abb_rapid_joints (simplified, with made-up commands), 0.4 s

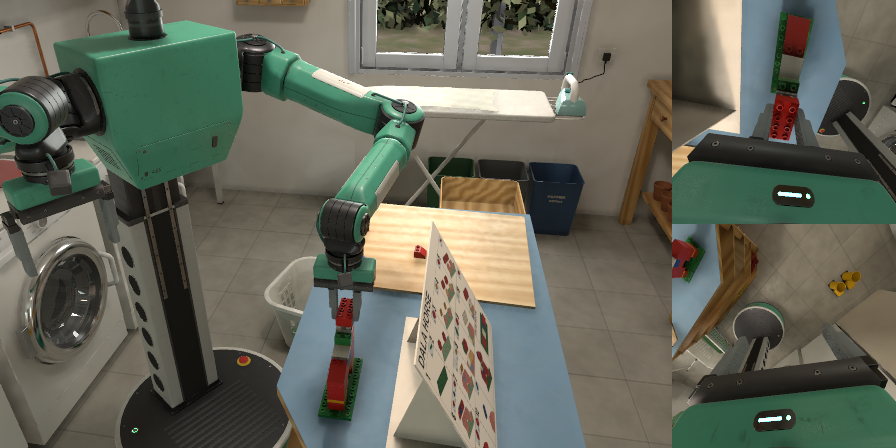R joints 124 74 -107 122 -74 98 -132, 445 -369 412, 0 0 -100, 0 -100 0, 110. L joints 75 20 -91 87 -104 84 13, 598 34 145, 0 1 -100, -82 -57 -1, 31. Torso joints 780. Base. Camera 1193 -569 840, -62 60 -50, 71 71 -2
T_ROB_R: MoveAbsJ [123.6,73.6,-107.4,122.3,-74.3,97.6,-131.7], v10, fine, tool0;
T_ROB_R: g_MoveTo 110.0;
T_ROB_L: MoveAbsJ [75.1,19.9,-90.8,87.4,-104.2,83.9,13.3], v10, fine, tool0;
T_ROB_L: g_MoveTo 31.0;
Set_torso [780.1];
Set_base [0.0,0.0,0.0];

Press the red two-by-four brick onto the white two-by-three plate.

T_ROB_L: MoveAbsJ [75.1,20.1,-90.8,87.7,-104.4,83.7,13.6], v10, fine, tool0;
T_ROB_L: g_MoveTo 21.1;
Set_base [0.0,0.1,0.0];
